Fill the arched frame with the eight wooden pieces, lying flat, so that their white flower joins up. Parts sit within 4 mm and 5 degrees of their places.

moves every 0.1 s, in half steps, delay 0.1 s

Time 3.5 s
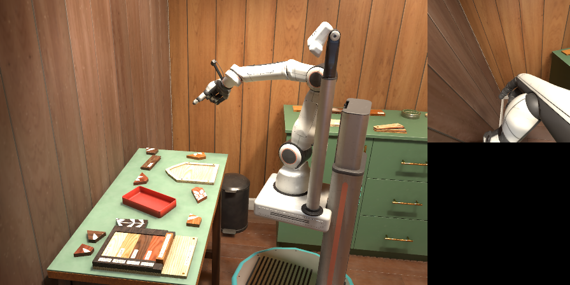C524 R476657735428568509526515596059t522511677i521620678m508562606r486557594l470555584e598594640

R390570481498496480500t500503500i500495500
R394570473500496480500t500503500i500498500
R397572466502498482500t500503500
R399574462504498482500t500501500i500497500m500500499
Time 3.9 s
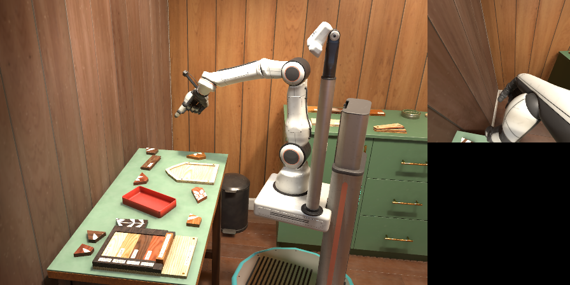C524 R455671731439579506526512596048t522518677i521612678m508562606r486557594l470555584e580594650

R405578457507498485500t500507499i501491499m500500497r500501497l501501498
R413578454508498487500t500501500i499500500m501500500r500501500l501500500
R431574459506498491500i500503500m500500501r500500501l500500501
R451566469505498494500
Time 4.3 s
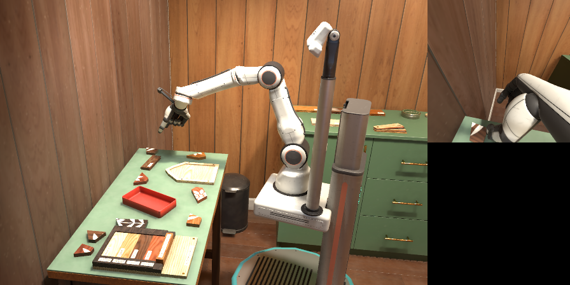C524 R432691721451587510526504597041t522523676i521608678m509562605r486557593l470555584e552603655

R470552479505498496500
R481538484
R491528491
R498518497
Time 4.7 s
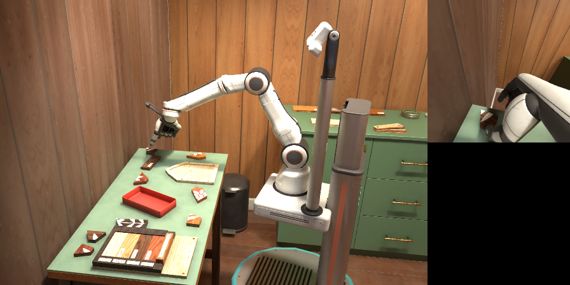C524 R426702717453588512525500597044t522521677i522611678m508562606r486557594l469555585e544607655

R500508497500500500500
hold
hold
hold
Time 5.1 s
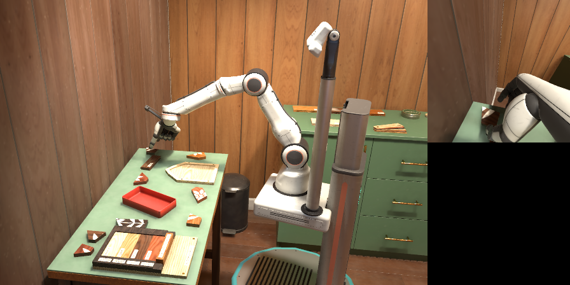C524 R425704716453588512526500597044t522521677i522612678m508562606r486557594l469555585e544607655

hold
hold
R504496502
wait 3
R494504499
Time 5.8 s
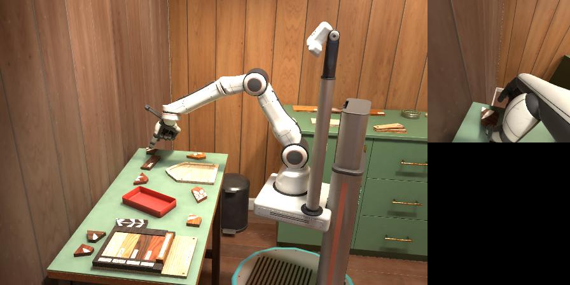C524 R426704717453588512526500597044t522521677i522612678m508562606r486557594l469555585e544607655

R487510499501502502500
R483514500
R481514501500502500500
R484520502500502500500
